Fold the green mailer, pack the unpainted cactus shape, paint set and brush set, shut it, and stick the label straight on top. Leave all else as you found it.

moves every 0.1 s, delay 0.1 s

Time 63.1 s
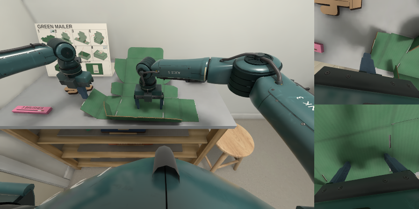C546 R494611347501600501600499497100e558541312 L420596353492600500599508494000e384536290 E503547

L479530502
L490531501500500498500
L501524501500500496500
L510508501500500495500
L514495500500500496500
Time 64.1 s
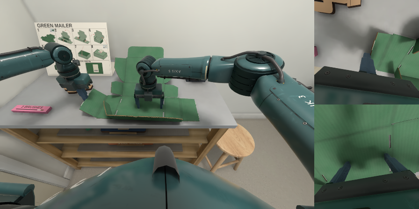C546 R494610347501600501600499497100e559540312 L420598353499600500600501494000e383537288 E503547

L524477500499500484500
L525473500499500481500
L531472500499500481500
L537476500499500483500
L541481499500500485500
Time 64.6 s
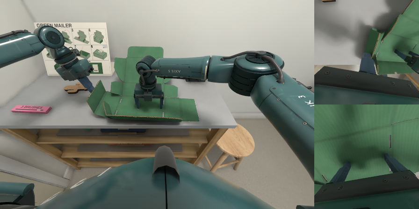C546 R494610347501600501600499497100e559540312 L433586352524597498597476494000e382536288 E503547

L542488499500500487500e505499507
L541494499499500490500e507498509
L536499500499500494500
L527501500500500498500
L502494501500500505500
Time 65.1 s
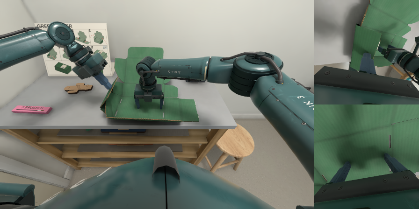C546 R494610347501600501600499497100e558540312 L455580350543590497590457495000e386536292 E503547

L478487503500500511500
L464481503501500514500
R500509498 L466484503501500514540
R502488500499501501500 L491502502500500512540
R505464505500502502460 L519524500500500510540e514497515
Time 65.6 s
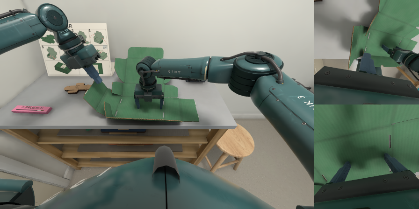C546 R494610347501600500600499497100e559540311 L444573351524597499597476494003e386532292 E503547

R516453519504502506460 L534535498500500509540
R528460530507500510460 L536536498501500509540
R538474538509499513460 L536537499500500508540
R541484542510498514460 L536536499500500508540
R542494543510498515460 L535535498501500508540
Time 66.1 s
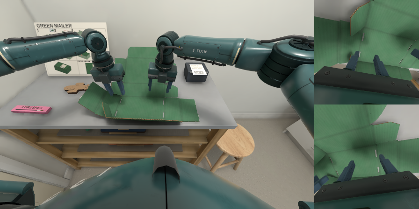C547 R507592360485598511599515496068e573533309 L461591350508600499599492494048e397533302 E503547

R542502544511498515460 L533533498501500508532
R543509544511498515460 L521521499
R539513540510498513460 L508508500
R525509525506499508464
hold
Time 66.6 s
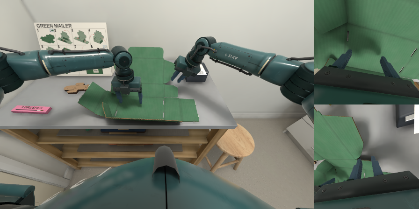C547 R529595381461588527592540505023e591542304 L473602349500600500600500494084e409537310 E503547

R500500501501500500500
hold
hold
hold
R499500499
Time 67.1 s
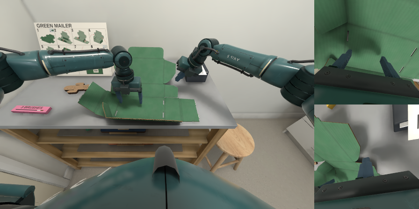C547 R530595382460587528591540506000e592544303 L473602349500600500600500494084e409537310 E503547

R498500499 L499499499
hold
hold
hold
L500512499e500501500
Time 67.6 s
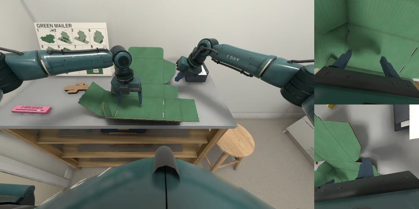C547 R529595382460587528591540506000e592544303 L472602349500600500600500494084e409537310 E503547

R500503500 L500524498
R498518500 L500528498
R497532498 L500524499
R498526493 L500515500
R500511488499500498500
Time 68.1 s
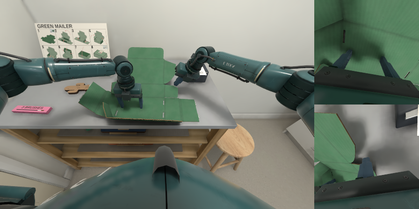C546 R528602382460587528591540506000e592547304 L473610349500600500600500494083e409540311 E503547

R500495483497501495500
R498488476495501493500
R493487475495501492500
R487490479495501492500
R479492483495501492500
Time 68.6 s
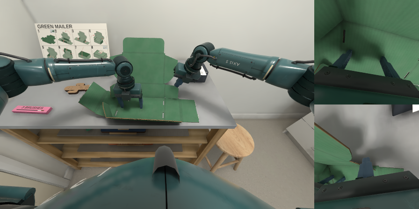C546 R527597372469592526595531502000e595542303 L472610349501600500600500494084e409540311 E503547

R475492487495501492500
R471496489495502491500
R469500493495502491500
R468507498494502490500
R471508501495502490500
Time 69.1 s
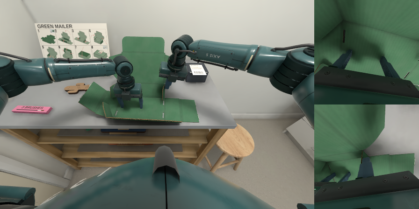C546 R515594366483597519598518497000e582536308 L473610349501600500600500494084e409540311 E503547

R485487493497500495500
R502465481500499501500
R515470464
R518490451
R519503444499500499500e541492485
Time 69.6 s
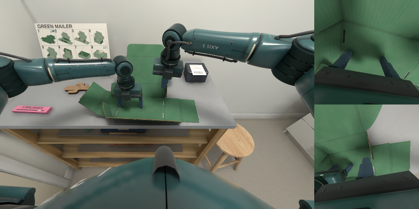C546 R511586355490598516599511496000e579530308 L473610349501600500600499494084e409540311 E503547

R520508443e535494485
R519510442498501499500e531496485
R519510442498501499500
R519509442498500498500
R518512446
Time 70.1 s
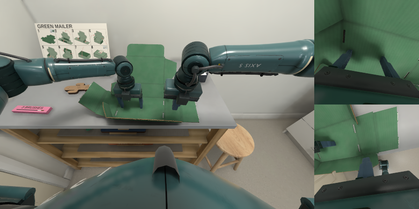C546 R521589324491598516599510495000e598528300 L473610349501600500600499494084e409540311 E503547

R510523468
R501533490
R498526507
R500512516
R500499524
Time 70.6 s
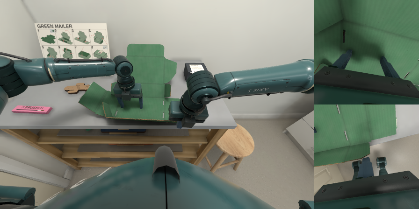C546 R524599313492599515600509495000e602533298 L473610349501600500600499494084e409540311 E503547

R498491530e493492503
R490488532
R481489530
R472493525
R466498518
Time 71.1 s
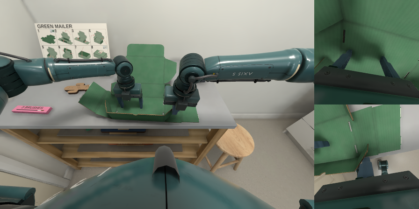C546 R519595328492599514600508495000e597531301 L472610349500600500600500494084e409540311 E503547

R464505508
R468505502
R488485506500500500500
R513464512499500500500
R540469506498500498500
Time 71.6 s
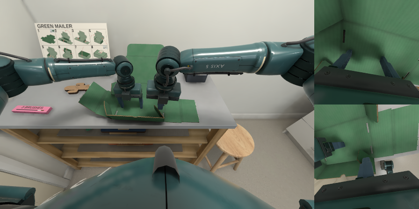C546 R507591333493599514600508495000e583530307 L473610349501600500600499494084e409540311 E503547

R556489496496501496500
R563508497495501495500
R561519504494500495500e536506480
R556529513494500494500
R551534521495501494500
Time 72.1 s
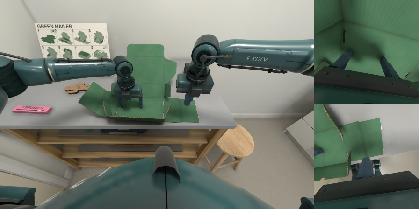C546 R536590333500600507600501494000e602528298 L472610349501600500600499494084e409540311 E503547

R547538525495501495500
R543536525495500495500
R527523516
R510509507
hold
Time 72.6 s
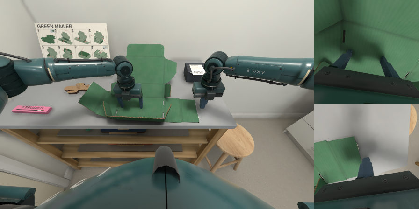C546 R556605342507600499600493494000e608536294 L473610349501600500600499494084e409540311 E503547

hold
hold
hold
R499501503
hold
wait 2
